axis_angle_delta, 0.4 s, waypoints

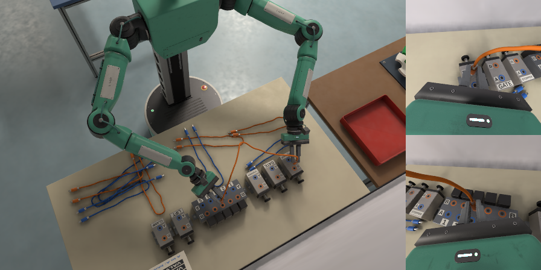R 819 -190 93, 78 33 -53, 39 -92 0, 13. L 818 192 95, 76 -32 -57, -38 -92 0, 13. Base. Camera 1057 -387 1389, -38 19 -91, 46 89 -1

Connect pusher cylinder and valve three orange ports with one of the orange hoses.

right position: 1.0 0.2 -1.3; rotation: -0.36 0.93 0.01 0.8; gripper: 0.0
left position: 1.5 -0.3 -1.5; rotation: -0.15 -0.97 0.19 0.3; gripper: 0.0
base: 0.0 0.0 0.0
